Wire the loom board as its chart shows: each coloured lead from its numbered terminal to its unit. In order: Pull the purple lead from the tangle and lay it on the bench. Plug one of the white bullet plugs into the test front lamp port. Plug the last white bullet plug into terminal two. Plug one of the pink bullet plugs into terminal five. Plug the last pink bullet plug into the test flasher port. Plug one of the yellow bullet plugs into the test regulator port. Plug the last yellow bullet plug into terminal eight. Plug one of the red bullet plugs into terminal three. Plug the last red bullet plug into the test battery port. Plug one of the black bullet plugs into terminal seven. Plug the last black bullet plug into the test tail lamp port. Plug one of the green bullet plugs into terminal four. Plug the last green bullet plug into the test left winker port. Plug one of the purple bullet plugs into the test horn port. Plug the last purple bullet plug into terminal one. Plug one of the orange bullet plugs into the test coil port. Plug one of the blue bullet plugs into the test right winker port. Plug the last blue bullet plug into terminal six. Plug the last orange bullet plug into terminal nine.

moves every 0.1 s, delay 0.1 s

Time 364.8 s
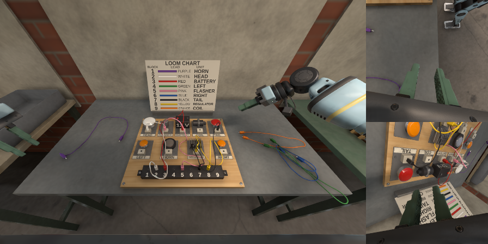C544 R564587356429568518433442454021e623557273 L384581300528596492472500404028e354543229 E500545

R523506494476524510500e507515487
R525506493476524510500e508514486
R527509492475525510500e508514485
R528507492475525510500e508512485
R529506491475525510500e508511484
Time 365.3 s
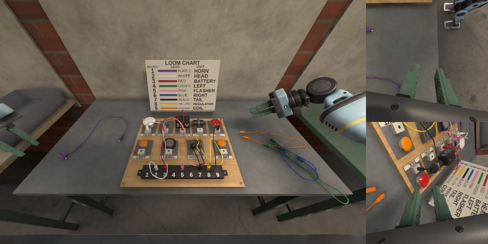C544 R578591352425563521439422516021e627565265 L384581300528596492473500404028e354543229 E500545

R530508490474524510500e507512485
R530506490475524510500e507510483
R530506489475524509500e506509485
R530505488476523509500e506507484
R530506487477522509500e507506484
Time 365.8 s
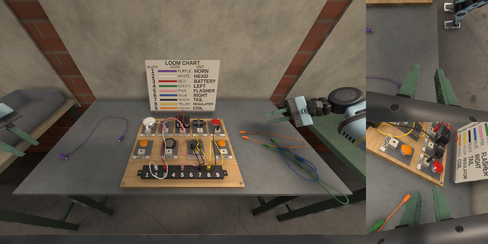C544 R594594346425560526472435571021e631571257 L384581300528596492472500404028e354543229 E500545

R528505488478521508500e506505485
R526503488479520508500e505505486
R525502488481519508500e505503486
R524503488482518507500e505503486
R522501489484516506500e504502488
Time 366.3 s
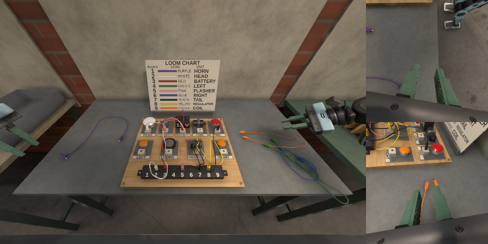C544 R609596340426560531512467594021e635573248 L384581300528596492472500404028e354543229 E500545

R519501489485514506500e504501490
R516500491487513505500e503500491
R514501492489511504500e503501492
R512500493491509503500e502500493
R509501494493507503500e502500495
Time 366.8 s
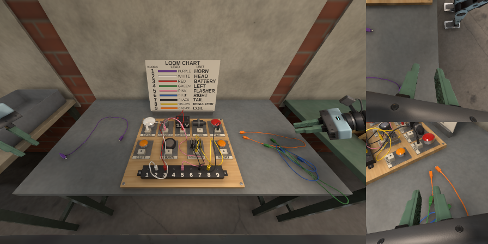C544 R618596335428561534537493593021e637573243 L384581300528596492472500404028e354543229 E500545

R507499496495505502500e501499496
R504501498497503501500
R502500499
hold
R500500500500500500500
hold
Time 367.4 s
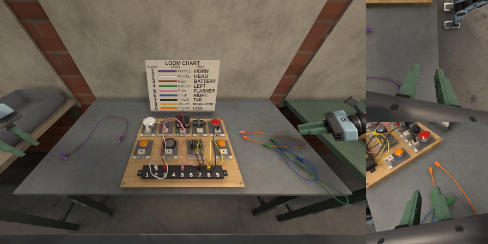C544 R621596333429561535544500590021e637574241 L384581300528596492472500404028e354543229 E500545

R500500500500500500507
R500505500
R500514500
R500527500
R500539500
R500545500
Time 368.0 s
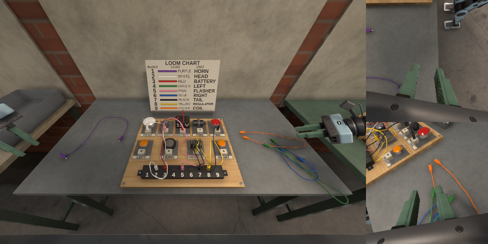C544 R621602333429561535544500590028e636576241 L384581300528596492472500404028e354543229 E500545

R499545500
R500536500
R500527500
R500515500
R500506500
